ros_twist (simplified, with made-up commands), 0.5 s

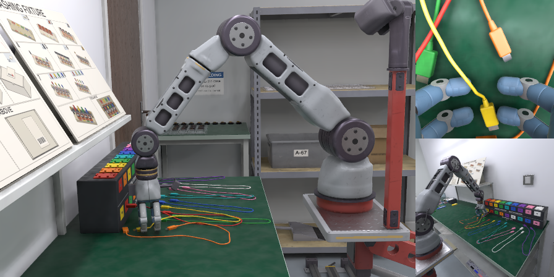R 848 86 0, 0 0 -100, -22 98 0, 25, tips 19 -21 131, 18 21 130, -18 21 130, -18 -21 131. Base. Camera 656 1373 476, 2 -99 -17, -100 -1 -2

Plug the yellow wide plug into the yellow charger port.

twist: {linear: {x: 0.000, y: -0.001, z: -0.008}, angular: {x: 0.00, y: 0.03, z: -0.01}}
gripper: {position: 0.016}
thumb: {thumb_x: 0.000, thumb_y: 0.010, thumb_z: 0.000}
index: {index_x: 0.000, index_y: -0.010, index_z: 0.000}
middle: {middle_x: 0.000, middle_y: -0.011, middle_z: -0.001}
ring: {ring_x: 0.000, ring_y: 0.010, ring_z: 0.000}
cmd_vel: {linear: {x: 0.000, y: 0.000}, angular: {z: 0.000}}
